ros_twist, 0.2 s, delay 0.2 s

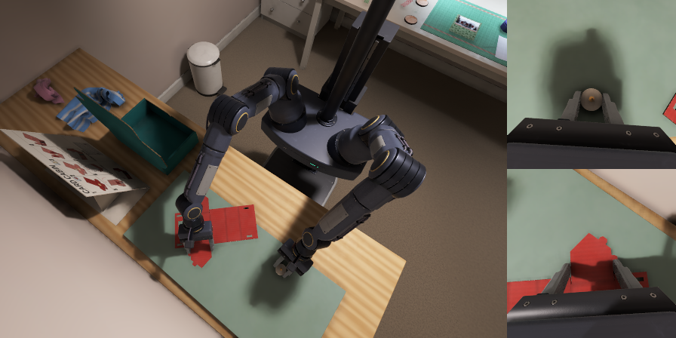R 695 -133 30, 36 30 -88, 65 -76 0, 75. L 592 154 34, 52 -13 -85, -24 -97 0, 36. Base. Camera 702 74 1025, -35 -20 -91, -55 84 3

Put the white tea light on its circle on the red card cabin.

right_twist: {linear: {x: -0.028, y: 0.088, z: 0.001}, angular: {x: 0.00, y: 0.00, z: 0.00}}
right_gripper: {position: 0.069}
left_twist: {linear: {x: -0.003, y: -0.001, z: -0.004}, angular: {x: 0.00, y: 0.00, z: 0.00}}
left_gripper: {position: 0.027}
cmd_vel: {linear: {x: 0.000, y: 0.000}, angular: {z: 0.00}}
